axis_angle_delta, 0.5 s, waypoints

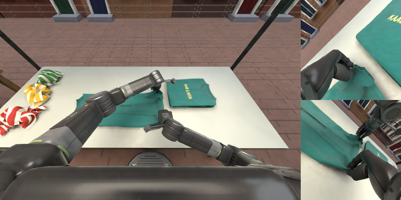R 325 -65 851, 8 1 -100, 99 8 9, 1, tips 14 36 125, 21 50 126, 3 53 124, -12 47 121, -28 49 109. L 573 -54 849, -8 0 -100, -99 7 8, 0, tips 15 -34 124, 22 -49 125, 2 -48 126, -12 -47 122, -28 -49 109. Base. Head 0 54. Camera 69 -1 1434, 58 0 -81, 0 -100 0

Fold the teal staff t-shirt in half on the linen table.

right position: -0.2 2.6 4.0; rotation: -0.70 0.26 0.66 5.1; gripper: 0.0; thumb: 0.5 3.3 -1.5; index: -0.1 -1.9 -0.9; middle: 0.1 -0.6 -0.3; ring: 0.0 0.0 0.0; little: 0.0 0.0 0.0
left position: 0.2 2.5 4.0; rotation: -0.74 -0.22 -0.64 4.4; thumb: 0.3 -3.3 -1.5; index: -0.3 1.8 -0.9; middle: 0.3 1.0 -0.5; ring: 0.0 0.0 0.0; little: 0.0 0.0 0.0
base: 0.0 0.0 0.0
head: -0.1 0.0
